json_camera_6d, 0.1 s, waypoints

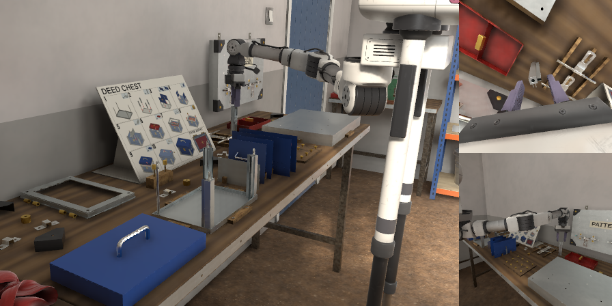R 24 -209 1810, -2 96 28, 23 28 -93, 48. Base. Camera 445, 2 -96 -28
{"arm": {"position": [0.024, -0.209, 1.810], "rotation": [0.973, -0.043, 0.227, 0.229, 0.279, -0.933], "gripper": 0.048}, "base": [0.000, 0.000, 0.000]}

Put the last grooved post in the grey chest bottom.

{"arm": {"position": [0.024, -0.173, 1.821], "rotation": [0.976, -0.046, 0.212, 0.217, 0.285, -0.934], "gripper": 0.048}, "base": [0.000, 0.000, 0.000]}
